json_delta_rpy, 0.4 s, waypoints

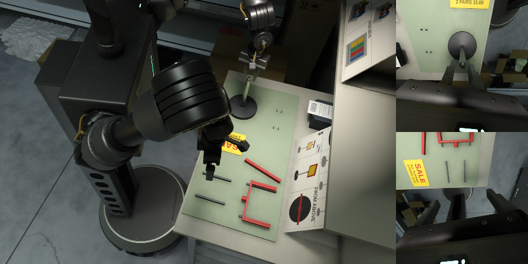R 351 -163 1160, 0 0 -100, 0 -100 0, 110. L 480 283 1082, 0 -1 -100, -92 38 0, 30. Base. Camera 334 -612 1996, -3 55 -84, 99 10 3

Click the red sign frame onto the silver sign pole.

{"right": {"position": {"x": -0.8, "y": 0.4, "z": -0.1}}, "left": {"position": {"x": 3.2, "y": -56.4, "z": 14.2}, "rotation": {"roll": -2.1, "pitch": 2.4, "yaw": 26.1}}}
